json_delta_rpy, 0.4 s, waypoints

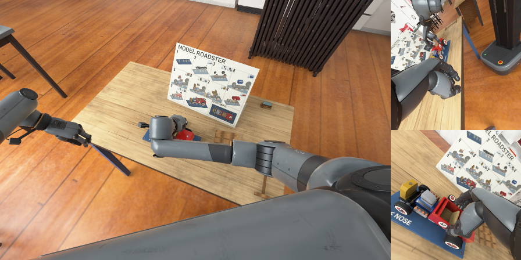R 530 -16 81, -1 0 -100, 82 -57 -1, 52, tips 17 13 124, 27 81 125, 6 80 125, -14 43 56. L 548 388 104, -1 1 -100, 17 98 0, 11, tips 17 -41 123, 25 -68 125, 6 -68 125, -14 -43 56. Base. Head -13 58. Camera 117 -15 735, 52 -12 -85, -22 -98 0

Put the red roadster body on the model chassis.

{"right": {"position": {"x": -1.9, "y": 1.1, "z": -3.8}, "rotation": {"roll": -0.1, "pitch": 0.0, "yaw": -0.1}, "grip": 0.38, "thumb": {"thumb_x": 3.4, "thumb_y": 38.8, "thumb_z": -11.0}, "index": {"index_x": -2.0, "index_y": -19.9, "index_z": -3.3}, "middle": {"middle_x": 0.0, "middle_y": -20.6, "middle_z": -5.6}, "ring": {"ring_x": 0.2, "ring_y": 0.1, "ring_z": 0.0}}, "left": {"position": {"x": 0.0, "y": -0.3, "z": -0.3}, "thumb": {"thumb_x": -0.1, "thumb_y": 0.0, "thumb_z": 0.0}, "index": {"index_x": 0.3, "index_y": 0.7, "index_z": 0.5}, "ring": {"ring_x": 0.2, "ring_y": 0.4, "ring_z": 0.0}}, "head": {"pan": 0.2, "tilt": 0.0}}
